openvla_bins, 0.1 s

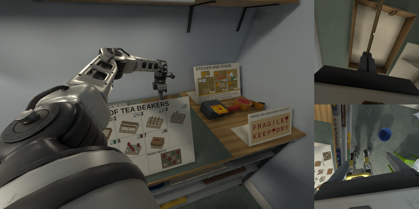R 365 123 43, 0 80 59, 61 47 -63, 110. L 21 -38 733, 2 80 60, 27 57 -78, 2. Base. Head 52 36. Camera 523, 0 -80 -59

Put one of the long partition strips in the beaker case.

128 128 128 128 128 128 255 130 133 132 128 128 128 0 128 128 128 128 128
